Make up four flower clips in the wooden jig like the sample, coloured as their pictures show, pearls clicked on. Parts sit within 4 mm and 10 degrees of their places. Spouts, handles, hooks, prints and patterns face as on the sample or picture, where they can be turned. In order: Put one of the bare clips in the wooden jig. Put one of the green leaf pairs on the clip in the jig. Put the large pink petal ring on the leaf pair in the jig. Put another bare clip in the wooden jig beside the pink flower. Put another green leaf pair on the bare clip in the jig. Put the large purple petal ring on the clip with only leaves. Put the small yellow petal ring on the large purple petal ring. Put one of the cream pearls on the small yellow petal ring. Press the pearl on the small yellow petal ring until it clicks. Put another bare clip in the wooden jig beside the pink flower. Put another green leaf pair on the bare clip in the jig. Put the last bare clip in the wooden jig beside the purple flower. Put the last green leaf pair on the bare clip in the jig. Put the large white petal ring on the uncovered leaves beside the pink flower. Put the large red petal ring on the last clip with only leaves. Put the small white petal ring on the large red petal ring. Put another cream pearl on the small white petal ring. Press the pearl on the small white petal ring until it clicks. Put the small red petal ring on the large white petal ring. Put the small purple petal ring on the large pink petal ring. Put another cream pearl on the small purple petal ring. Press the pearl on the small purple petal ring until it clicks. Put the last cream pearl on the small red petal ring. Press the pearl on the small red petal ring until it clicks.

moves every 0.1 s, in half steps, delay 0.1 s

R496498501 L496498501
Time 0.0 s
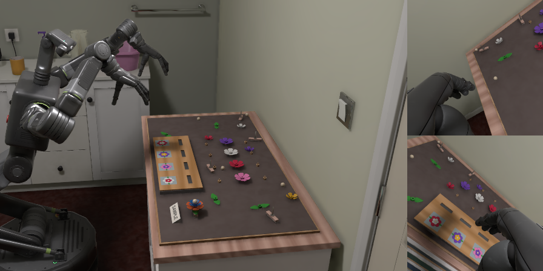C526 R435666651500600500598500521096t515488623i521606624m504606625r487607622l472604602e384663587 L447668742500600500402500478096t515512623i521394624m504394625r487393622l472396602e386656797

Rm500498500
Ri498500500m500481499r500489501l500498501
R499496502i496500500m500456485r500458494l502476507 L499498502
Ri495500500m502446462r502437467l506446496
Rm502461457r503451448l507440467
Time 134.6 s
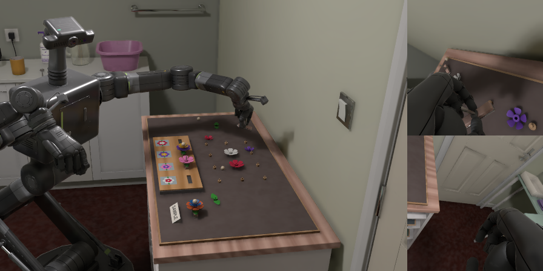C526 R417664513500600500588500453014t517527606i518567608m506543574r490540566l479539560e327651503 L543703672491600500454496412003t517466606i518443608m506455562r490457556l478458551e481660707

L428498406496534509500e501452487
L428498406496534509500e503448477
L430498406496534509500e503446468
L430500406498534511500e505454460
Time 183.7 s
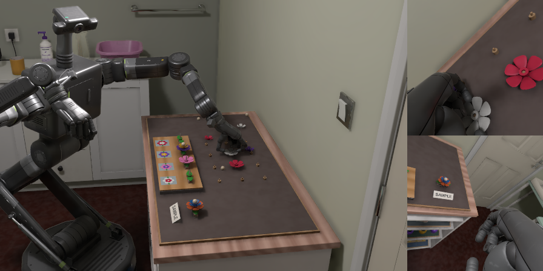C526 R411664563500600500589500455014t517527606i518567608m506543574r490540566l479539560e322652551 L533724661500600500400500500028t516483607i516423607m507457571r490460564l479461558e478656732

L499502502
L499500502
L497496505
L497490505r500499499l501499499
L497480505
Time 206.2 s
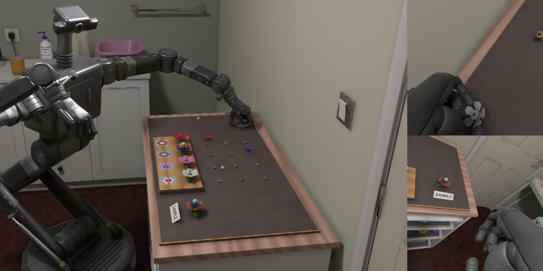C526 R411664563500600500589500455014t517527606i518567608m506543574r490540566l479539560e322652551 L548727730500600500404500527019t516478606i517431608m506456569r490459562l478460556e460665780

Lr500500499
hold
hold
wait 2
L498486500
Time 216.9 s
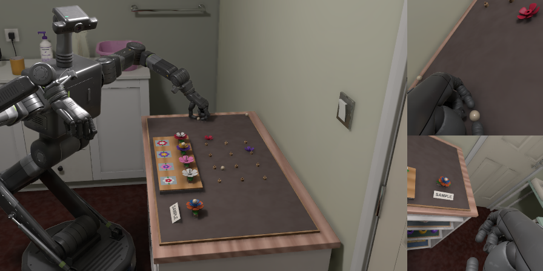C526 R411664563500600500589500455014t517527606i518567608m506543574r490540566l479539560e322651551 L500727748500600500407500536009t517471606i518437607m506457573r490460565l479461558e419664808

Lt500497500i500505500l500500501
Lt500497500
Li500502500
Lt500500499i500501499r500500499
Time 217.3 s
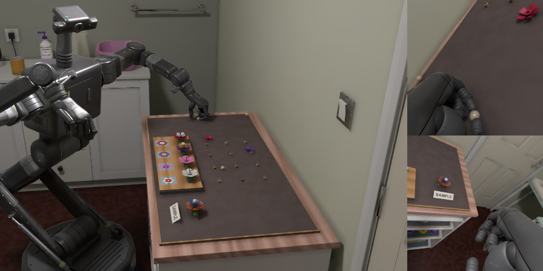C526 R411664563500600500589500455014t517527606i518567608m506543574r490540566l479539560e322651551 L500727748500600500407500536004t517468606i518441608m506457574r490460566l479461560e419664808

Lt501497498i501503498m500500497r500500497l500500498
Lt501495498i501505497
Lm500500497r500500497l501500497
Lt500495498i501507497m500500497r500500497
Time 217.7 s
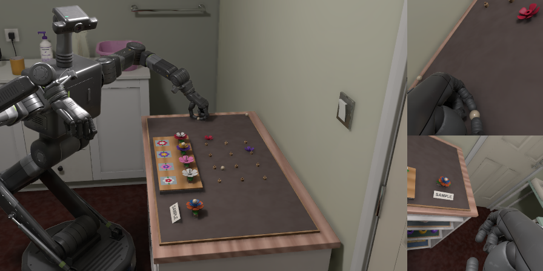C526 R411664563500600500589500455014t517527606i518567608m506543574r490540566l479539560e322651551 L500727748500600500407500536003t518467606i518442607m506457572r490460564l479461558e419664808

Lm500500497l501499497
Lm500500497r500500497
Lm500500497l500500498
Lm500500497r499500497l500500498
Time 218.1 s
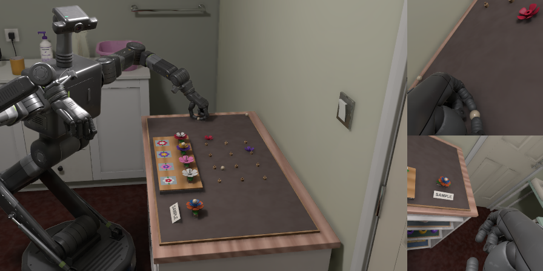C526 R411664563500600500589500455014t517527606i518567608m506543574r490540566l479539560e322651551 L500727748500600500407500536003t518467606i518442608m506457568r491460560l479460555e419664808

L500498500
L500488500m500500497r500499498l500499498e496508501
L500472500500502500500
L500448498500504500500
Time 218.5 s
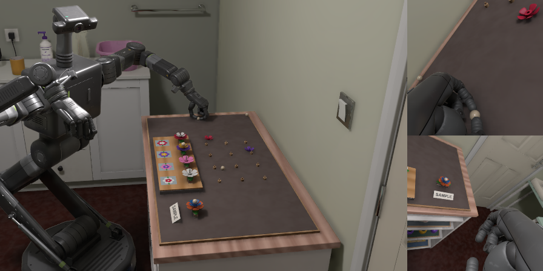C526 R411664563500600500589500455014t517527606i518567608m506543574r490540566l479539560e322652551 L500726748500600500407500536003t518467606i518442608m506457564r490459558l479460552e418665808

L501428494500508500500m500498499r499499499l500499499
L494414475500512500500
L488410451500516500500
L481428420500516500500r500498499
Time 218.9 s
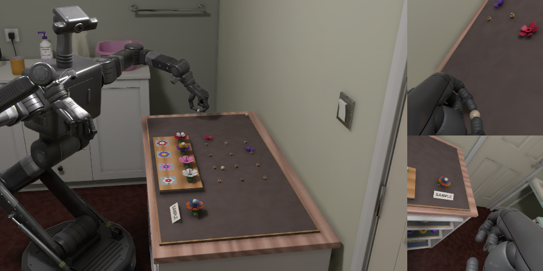C526 R411664563500600500589500455014t517527606i518567608m506543574r490540566l479539560e322652551 L499712745500600500409500541004t518467606i518442608m506455563r490458557l478458551e419665808

L475452399500516502500
L471478388500518502500
L470490384500518500500
L470498384500518500500
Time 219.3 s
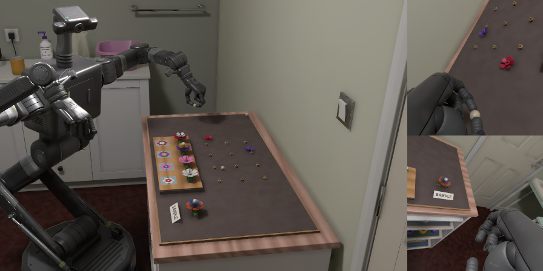C526 R411664563500600500589500455014t517527606i518567608m506543574r490540566l479539560e322652551 L494703726500600500415500552004t518467606i518442608m506455563r490457556l478458551e432663803

L472498383500518500500
L472500383500516500500e589482443
L470500386498516500500e583478436
L471502390498516500500
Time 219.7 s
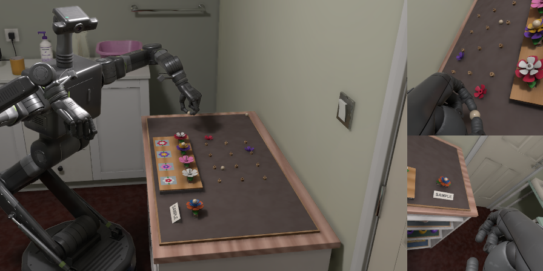C526 R411664563500600500589500455014t517527606i518567608m506543574r490540566l479539560e322651551 L488704703500600501421500561004t518467606i518442608m506455563r490457556l478458551e449660792

L471508396500516500500
L476514411500514500500
L481518429500512500500
L489522455
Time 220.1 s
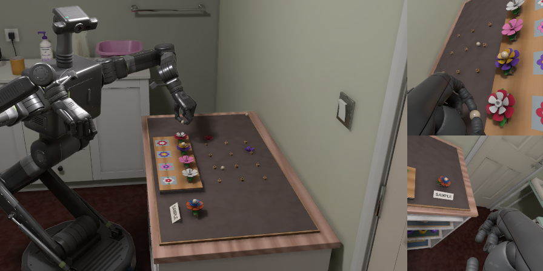C526 R411664563500600500589500455014t517527606i518567608m506543574r490540566l479539560e322652551 L483705683500600501428499569004t518467606i518442608m506455563r490457556l478458551e462658778

L492524475498504500500
L496516493
hold
hold
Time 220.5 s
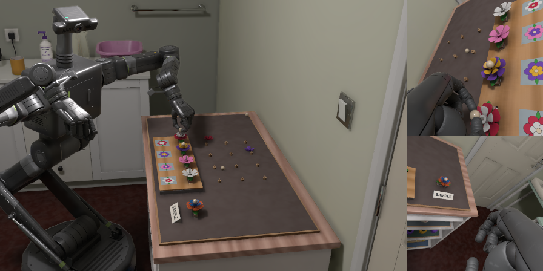C526 R411664563500600500589500455014t517527606i518567608m506543574r490540566l479539560e322652551 L482710678500600500430500571004t518467606i518442608m506455563r490457556l478458551e464659775

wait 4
L499498502
hold
hold
hold
L500500502
L500504502
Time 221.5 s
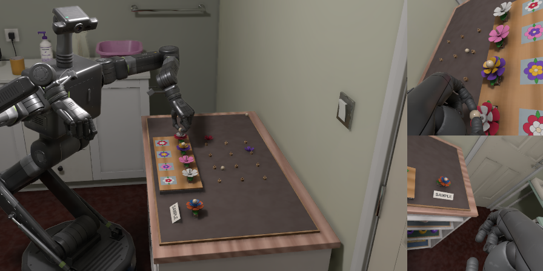C526 R411664563500600500589500455014t517527606i518567608m506543574r490540566l479539560e322652551 L482710678500600500430500571004t518467606i518442608m506455563r490457556l478458551e464659775

L500508502
L500508502500500498500
L500508502
L500508500
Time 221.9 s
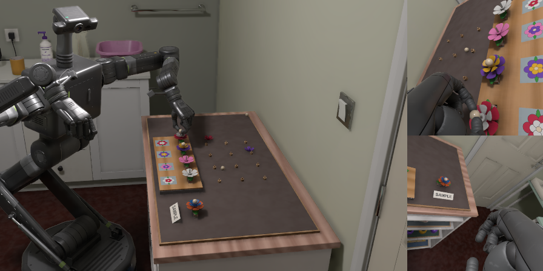C526 R411664563500600500589500455014t517527606i518567608m506543574r490540566l479539560e322652551 L482711679500600500430500571004t518467606i518442608m506455563r490457556l478458551e463660776

L498508500
L500508500
L500506502
L500504502t499496498i502508496
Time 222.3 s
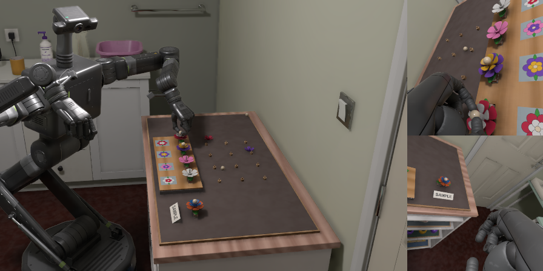C526 R411664563500600500589500455014t517527606i518567608m506543574r490540566l479539560e322652551 L482713678500600500430500571004t518467606i518442608m506455563r490457556l478458551e464661775

hold
hold
hold
hold
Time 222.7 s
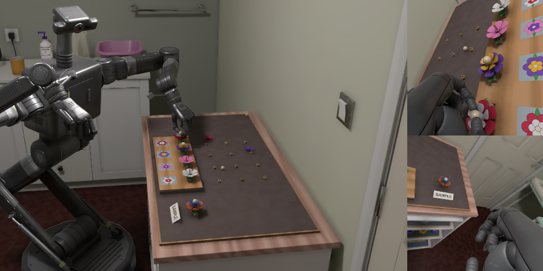C526 R411664563500600500589500455014t517527606i518567608m506543574r490540566l479539560e322652551 L482713678501600500430501571004t518467606i519442608m506455563r490457556l478458551e464661775

hold
Lt500498499i500504498
L499498502t501500500i500501500
L499496502t500501500i500499500
L500496502t500502500i500498500
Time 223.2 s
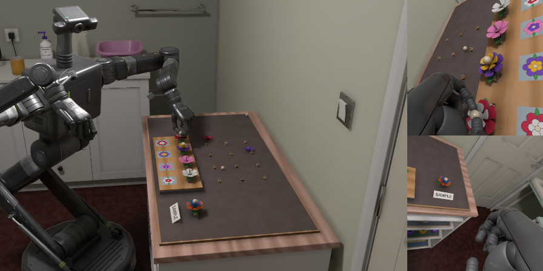C526 R411664563500600500589500455014t517527606i518567608m506543574r490540566l479539560e322652551 L482713679500600500430500571005t518467606i519441608m506455563r490457556l478458551e463661776

L500494500t499503500i500498500
L500490500t500503500i500497499
L500486500t500502500i500496500m500501502r500501502l500501501
L500486500i499497500m500501506r500502503
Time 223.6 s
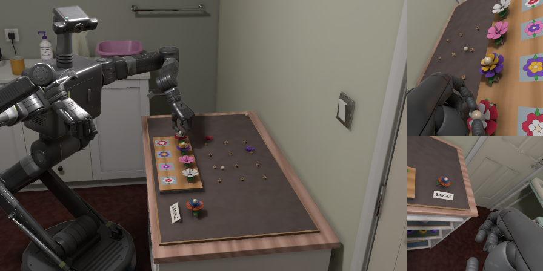C526 R411664563500600500589500455014t517527606i518567608m506543574r490540566l479539560e322652551 L482712678500600500430500571010t518471606i519437608m506455563r490457556l478459551e464660776

Lm500502507r500502507l501502505
Lt500499500m500501507r500500504l501501504
Lm500500505r500500503
Lm500499504r500500502l500500502
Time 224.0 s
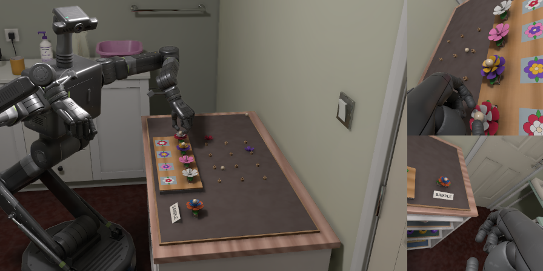C526 R411664563500600500589500455014t517527606i518567608m506543574r490540566l479539560e322652551 L482711678500600500430500571009t518470606i518436608m506457572r490458562l479460556e464660775

hold
L499496502t500495500i500505500m500500501r500501503l500501503
L499492502
L499490502i500505500
L500492500i501505500
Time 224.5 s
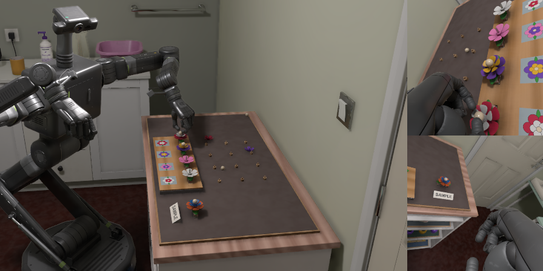C526 R411664563500600500589500455014t517527606i518567608m506543574r490540566l479539560e322652551 L482710678500600500430500571003t518466606i518440608m506456574r490460566l478461559e463659776

Li501505500
L500500500t500498500i501505500
Lt499497500i500505499
L499504502t500497500
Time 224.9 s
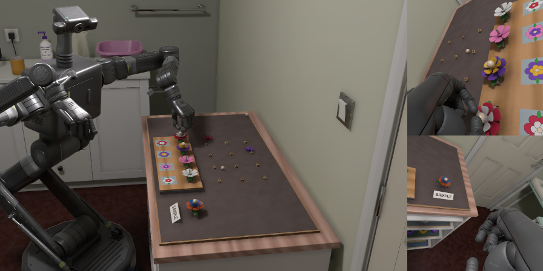C526 R411664563500600500589500455014t517527606i518567608m506543574r490540566l479539560e322652551 L482710678501600500430500571000t518464606i519446608m506457574r490460566l478461559e464659775

L499506502t500497500
L499512502t500496500
L500516500t500496500i500501500
L500522500t500496500
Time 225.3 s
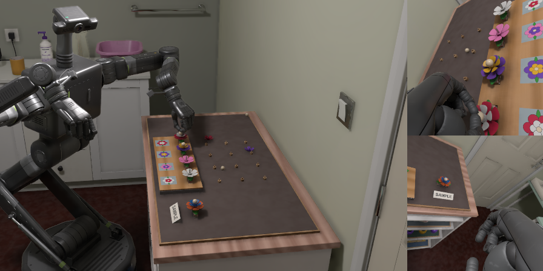C526 R411664563500600500589500455014t517527606i518567608m506543574r490540566l479539560e322651551 L482711678501600500430501571000t517461606i519448607m506457574r490460566l478461559e463660776

L500528502
L500534502e501504498
L500538502
L500538502t501498501
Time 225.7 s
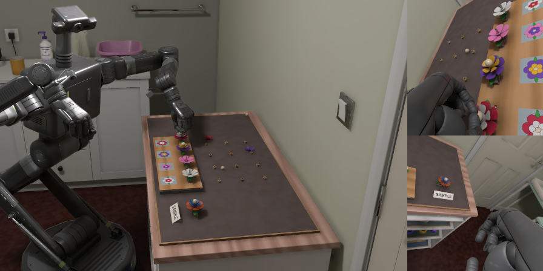C526 R410664563501600500589500455014t517527606i518567608m506543574r490540566l479539560e322651551 L482711678502600498430503571000t517460605i519448606m506457574r490460566l478461559e463660776

L503538503t501497499i500503499
Lt503485491i503514491m500500497r500500498l501499498
L501530504t505474482i505523483r500500497
L499516504t506472481i506524482m500500497r500500497l501499497
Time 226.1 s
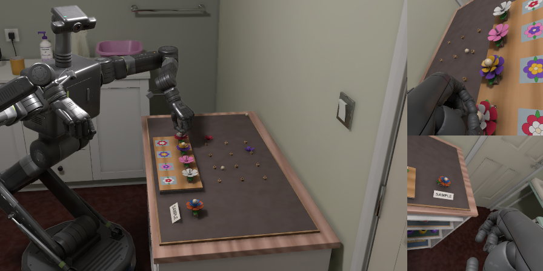C526 R410664563500600500589500455014t517527606i518567608m506543574r490540566l479539560e322651551 L482712678502600498430503571000t517460601i520449603m506456572r490460565l479461558e463660776

L499506504m500500497r500500497
L501498504t506473480m500500497r500500497l500500498
L500496502t501502503i499499503m500500504r500500504l500501504
L500496502t502498500i500502500l500501504
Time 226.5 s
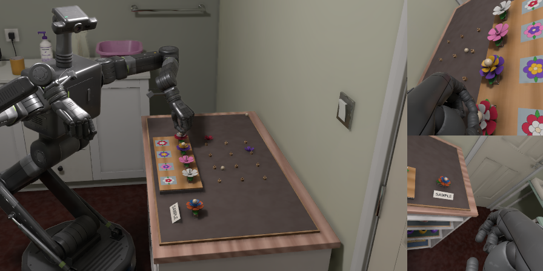C526 R411664563500600500589500455014t517527606i518567608m506543574r490540566l479539560e322652551 L482711678501600500430501571000t516458604i519448606m507456569r490460561l479460555e464659775

Lt504484491i503513492m500500502r500500502l500500501
Lt506473479i506523480m500500497r500500497l500500498
Lt507470473i507526475l501500497
Lt507470472i507527474m500500497r500500497l501499497
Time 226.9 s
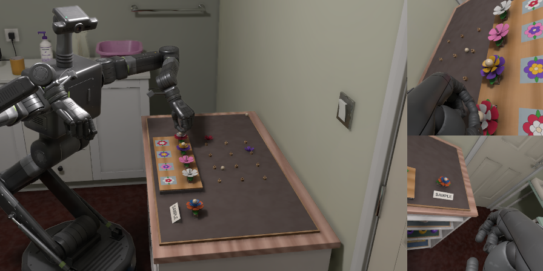C526 R411664563500600500589500455014t517527606i518567608m506543574r490540566l479539560e322651551 L482711678501600500430500571000t517457606i519448607m507457571r490460563l479461557e463659775

Lm500500497r500500497
L500498500l500500498
L502490501t506476480i506523480r500500499l500500499
L505476505t502496494i501504494m500500502r500500502l500500502
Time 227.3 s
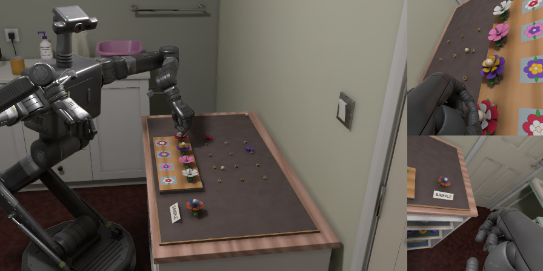C526 R411664563500600500589500455014t517527606i518567608m506543574r490540566l479539560e322651551 L482711678500600500430500571000t517456606i519447607m507457568r490460560l479460554e463659775

L513468511500494500500t498518501i497482500m499499504l500502503
L522468515500484500500t498525502i497476501m499499504r499499504l500501505
L532474521500472500500t498523503m500499503r500499503l500499503
L537482524500466500500t500513501m500501503r500500502l500499502
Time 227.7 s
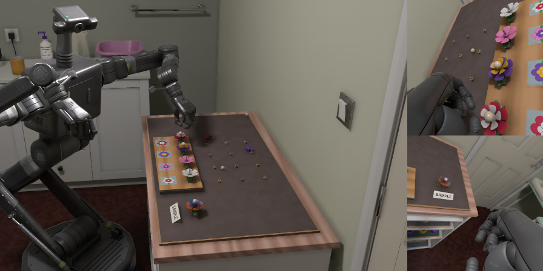C526 R411664563500600500589500455014t517527606i518567608m506543574r490540566l479539560e322651551 L485705680500600500425500566018t515475607i517428608m506456572r490459564l479462558e463657776

L541488525500462500500t501504499r500500502
L542492527500460500500t500501499
L542496527500460500500t500500499r500500501
L542498527500460500500
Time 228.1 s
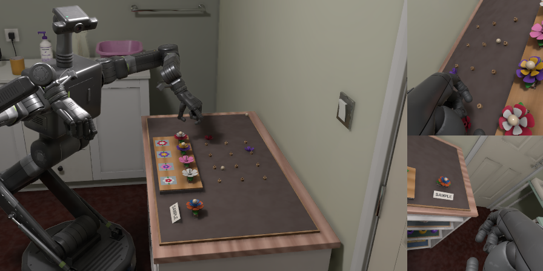C526 R411664563500600500589500455014t517527606i518567608m506543574r490540566l479539560e322651551 L493703686500600500410500544027t516482607i516424608m506457574r490459566l478461559e463657776

L543502526500460500500
L542506527500462500500
L539514525502462500500
L535522524502462500500e509500487
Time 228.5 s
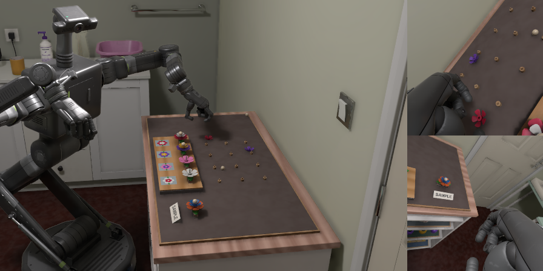C526 R411664563500600500589500455014t517527606i518567608m506543574r490540566l479539560e322651551 L502704691500600500402500519027t516482606i516423608m506457574r490459566l478461559e464657774

L530530522500460498500e512502481
L525536517500460498500
L517542512500462500500
L512542507500464500500
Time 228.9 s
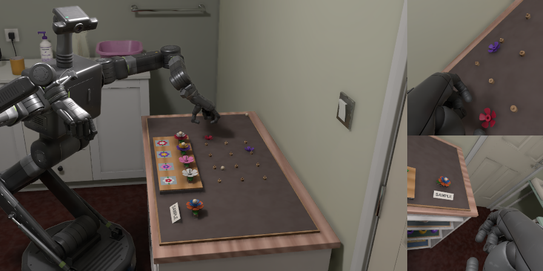C526 R411664563500600500589500455014t517527606i518567608m506543574r490540566l479539560e322652551 L507710694500600500400500492027t516482606i516423608m506457574r490459566l478461559e467659770

L505538505500468500500
L500534502500472500500
L500528502500480500500
L499526502500488500500
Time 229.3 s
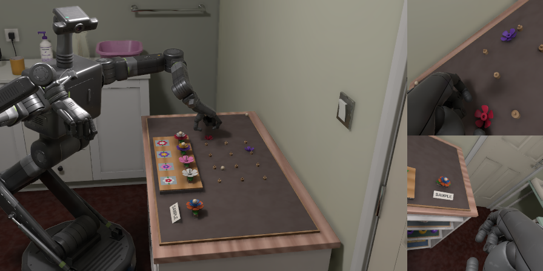C526 R411664563500600500589500455014t517527606i518567608m506543574r490540566l479539560e322652551 L509718695500600500404500471027t516482606i516423608m506457574r490459566l478461559e470661765

L499518502
hold
hold
hold
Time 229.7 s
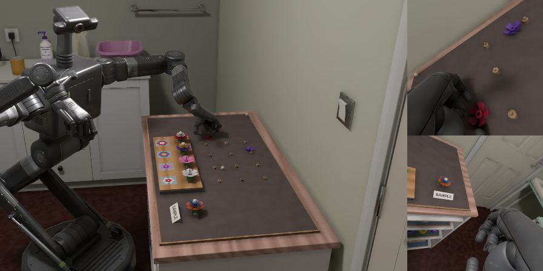C526 R411664563500600500589500455014t517527606i518567608m506543574r490540566l479539560e322652551 L509721695500600500405500467027t516482606i516423608m506457574r490459566l478461559e470662765

L501508504
L504518507
L506522509
L504518507
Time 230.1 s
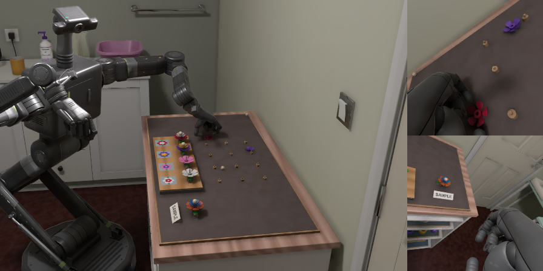C526 R411664563500600500589500455014t517527606i518567608m506543574r490540566l479539560e322652551 L509724696500600500405500468027t516482606i516423608m506457574r490459566l478461559e470664765

L501514506
L501510504
L500504502
hold
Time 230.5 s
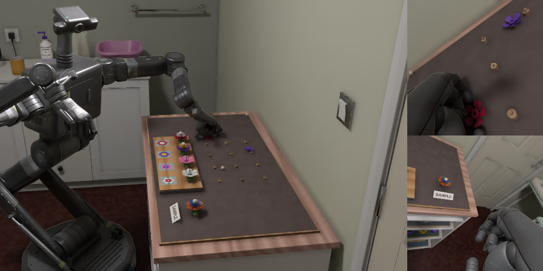C526 R411664563500600500589500455014t517527606i518567608m506543574r490540566l479539560e322652551 L510727697500600500405500468027t516482606i516423608m506457574r490459566l478461559e470665765

hold
L498498500t500498500i500503500
Lt501492500i501509500
Lt501495500i500501499
Lt500498499i500501499m500500498r500500498l501500499
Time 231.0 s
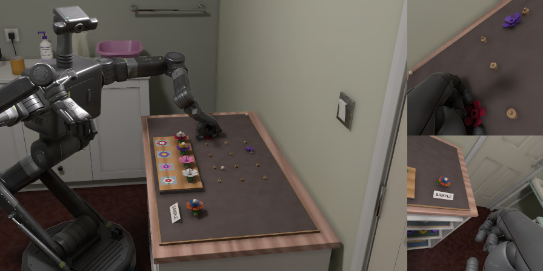C526 R411664563500600500589500455014t517527606i518567608m506543574r490540566l479539560e322652551 L510727697500600500405500468020t516477606i517429608m506457574r490459566l478461559e470665765

Lt500503500i500502500m500499500r500501500l501500500
Lt500502500i501504500m500500498r500500498l500500499
Li500504500m500500497r500500497l500500498
Lt500499500
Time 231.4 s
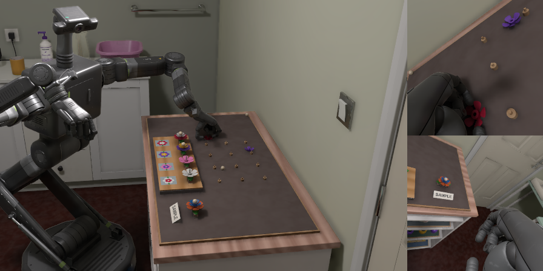C526 R411664563500600500589500455014t517527606i518567608m506543574r490540566l479539560e322652551 L510727697500600500405500468021t516479606i517431607m506457572r490460564l479461558e470665765

Lt500498500i500503500m500500498r500499498l500499498
Lm500500498r500499498l500499498
hold
Lt500498499
L500492500
L500480500
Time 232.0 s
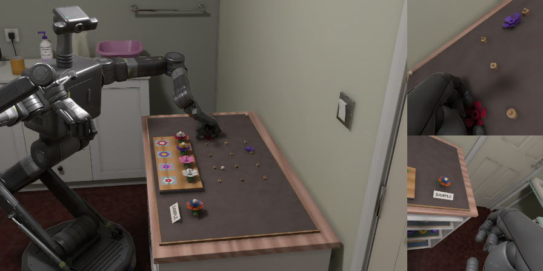C526 R411664563500600500589500455014t517527606i518567608m506543574r490540566l479539560e322652551 L510727697500600500405500468019t516478606i517432608m506457569r490459561l478460555e470664765

L500460500i500504499
L498440500502498500500
L495422489
L492410467500498500500
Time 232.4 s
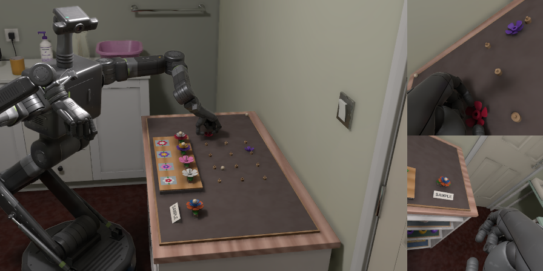C526 R411664563500600500589500455014t517527606i518567608m506543574r490540566l479539560e322652551 L510718696500600500406500467018t517477606i517432608m506457569r490459561l478460555e470661765

L487420437500496500500e523460441
L483442412500496500500
L478466394500496500500
L477486388500496500500
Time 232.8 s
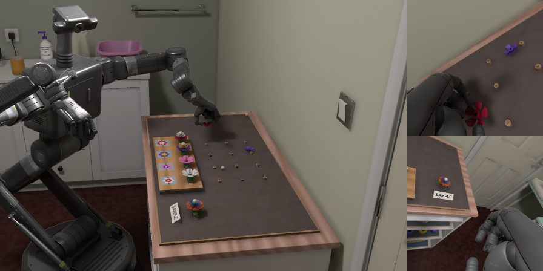C526 R411664563500600500589500455014t517527606i518567608m506543574r490540566l479539560e322651551 L507704683500600500406500465018t517477606i517432608m506457569r490459561l478460555e475654750

L476494386
R499496502 L477498388498496500500e509478385
L477498388498496500500e500476383
L477498388498496499500e490468383
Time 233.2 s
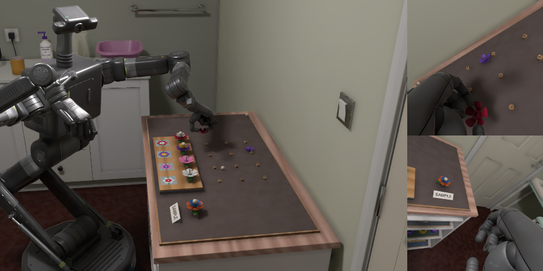C526 R411664563500600500589500455014t517527606i518567608m506543574r490540566l479539560e322652551 L503704660500600500407500462018t517477606i517432608m506457569r490459561l478460555e477651726

L477500390500496498500e482478383
L479498390e474484385
L477500390498496500500e468500386
L477498388e460506386
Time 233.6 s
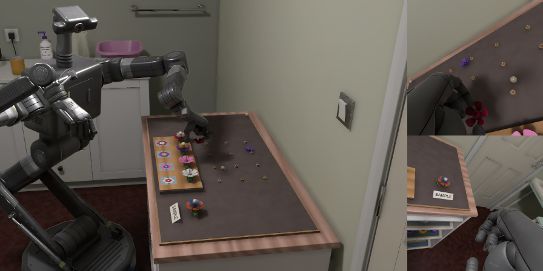C526 R411664563500600500589500455014t517527606i518567608m506543574r490540566l479539560e322651551 L499704637500600500408500460018t517477606i517432608m506457569r490459561l478460555e473648703

L477500390498496500500e451514384
L479502396e445524392
L482506408498496499500e442532399
L483512424e442528415
